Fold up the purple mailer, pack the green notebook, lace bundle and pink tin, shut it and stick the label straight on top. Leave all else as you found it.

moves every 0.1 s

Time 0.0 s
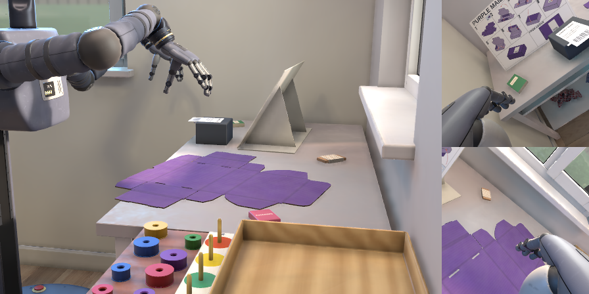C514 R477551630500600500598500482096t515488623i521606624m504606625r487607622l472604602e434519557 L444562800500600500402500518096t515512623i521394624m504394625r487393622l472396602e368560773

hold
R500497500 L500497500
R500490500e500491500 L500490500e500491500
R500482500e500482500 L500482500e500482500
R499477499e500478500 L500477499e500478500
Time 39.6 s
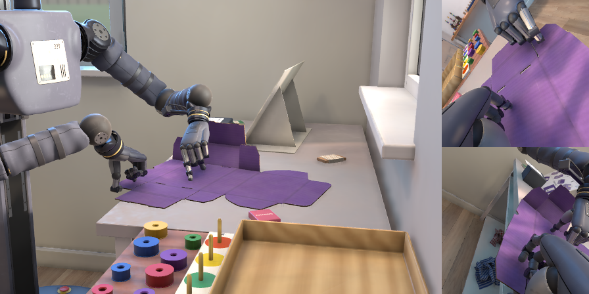C514 R441609591507599513545485588031t516515607i516579608m506544574r490540566l479539559e361581527 L483606616519598494528500596067t512510623i512400625m506456564r491459557l478459552e457574713

R505502503
R506502504
R506502505 Lm500499499r500498499
R506501505
R506501504
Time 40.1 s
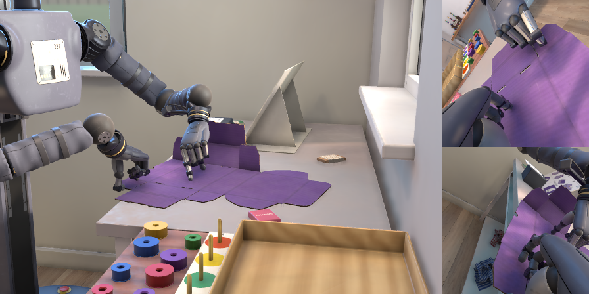C514 R442609593507599513545485588031t516515608i516579608m506544574r490540566l479539559e363582528 L483606616519598494528500596067t512510624i512401625m506455563r490457556l478458551e457574713

hold
hold
R504500501
R505494502498500502500
R506488504496500503500t500502500
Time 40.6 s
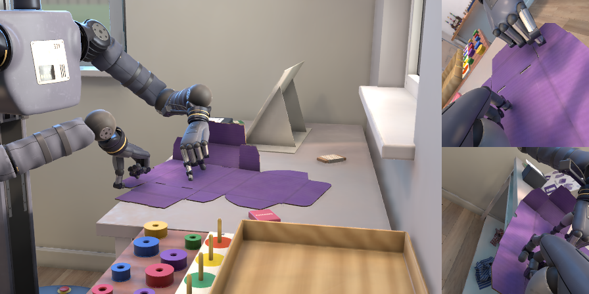C514 R442607593505599511545488588033t517513608i516579608m506544574r490540566l479539559e365581529 L483606616519598494528500596067t512510624i512401625m506455562r490457556l478458551e457574713

R507483507496500502500t499502500
R507480509498500501500t499503499
R509480512
R511481516t499504498
R514483521
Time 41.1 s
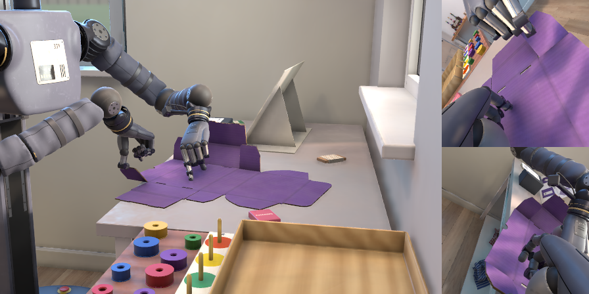C514 R445596599505600507545491589031t516515608i516579608m506544574r490540566l479539559e375579530 L483606616519598494528500596065t511509624i512402625m506455562r490457556l478458551e456574713

R516487523t499503499
R516494524t499503499
R516499524
R517504524t499501500
R516508523502500500500t500499501
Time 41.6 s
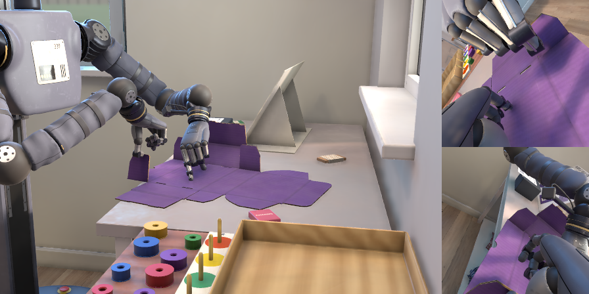C514 R452593612504600508545491589028t515518607i516579608m506544574r490540566l479539559e387579538 L483606616519598494528500596065t511508624i512402625m506455562r490457556l478458551e457574713

R514514521504500499500
R512519517506500497500t500499501
R510522512507500496500t500499500
R508523507506500497500t501498500
R506522504506500497500
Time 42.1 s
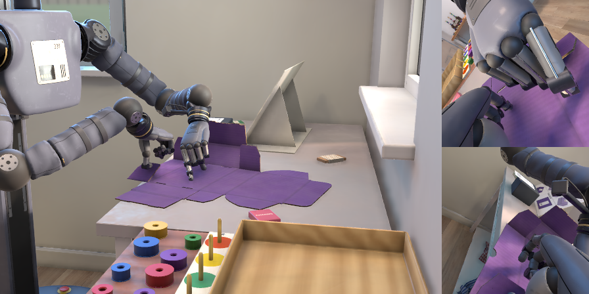C514 R456603620510598518544479587030t515516607i516579608m506544574r490540566l479539559e385585544 L483606616519598494528500596065t511508624i512402625m506455562r490457556l478458551e457574713

R505520502506500498500
R504513500
R503504499t500499501
R502495497497501502500
R500484494494501504500
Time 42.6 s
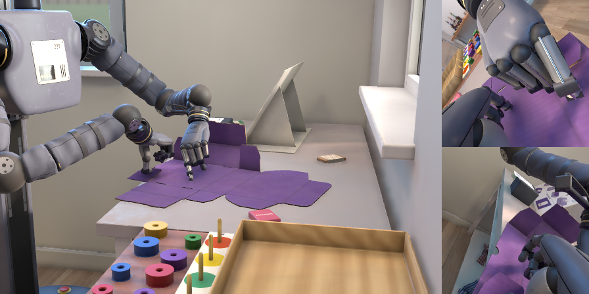C514 R456604620510598519545479587031t516515608i516579608m506544574r490540566l479539559e382586544 L483606616519598494528500596065t511508624i512402625m506455562r490457556l478458551e457574713

R498480488492500504500
R495484483492499504500t500503499i500497499
R493491480493500503500t500505499i500496499m500500499
R493495480494500501500t500505499i500496499m500500498r500501498l500500498
R493498484493500496500t501505499i501496499m500500497
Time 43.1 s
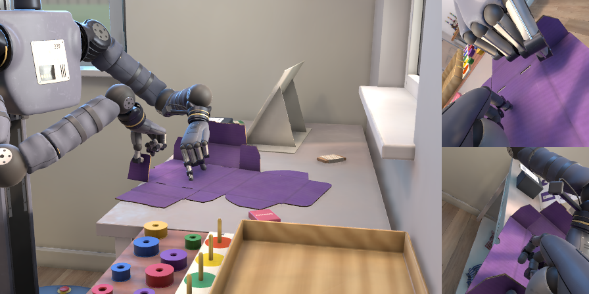C514 R451597611506600507545491589026t516518607i516575608m506544573r490540565l479539559e385581538 L483606616519598494528500596065t511508624i512402625m506455562r490457556l478458551e457574713

R494499489491501492500t501506498i501494498m500500497r500500497l501500497e489500493
R494500492491501490500t501503499i501496500m500500502r500500502l501500502
R494500492491500490500i500496501
R494500492490500490500t500500501
R495501492491501490500t500503501l500500501
